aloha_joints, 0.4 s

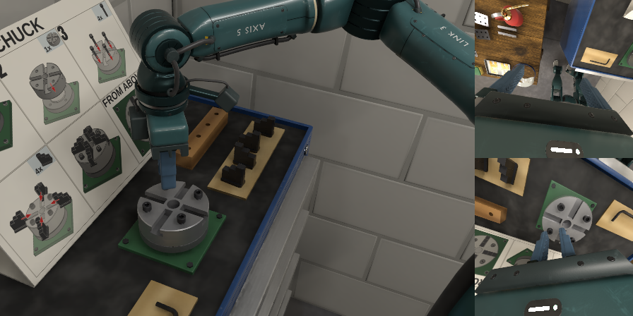R joints 106 35 -106 86 -76 85 12, 518 -176 97, 0 0 -100, -61 80 0, 22. L joints -32 138 50 92 130 -95 37, 435 259 285, 0 0 -100, 0 -100 0, 110. Torso joints 443. Base. Camera 245 276 552, 27 -73 -63, -92 -38 6
[-0.553, 2.408, 0.881, 1.607, 2.262, -1.653, 0.642, 1.00, 1.858, 0.604, -1.849, 1.502, -1.326, 1.479, 0.203, 0.20, 0.443, 0.000, 0.000, 0.000]

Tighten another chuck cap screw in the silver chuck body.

[-0.552, 2.408, 0.880, 1.608, 2.262, -1.652, 0.643, 1.00, 1.838, 0.605, -1.799, 1.587, -1.354, 1.496, -0.588, 0.20, 0.443, 0.000, 0.000, 0.000]
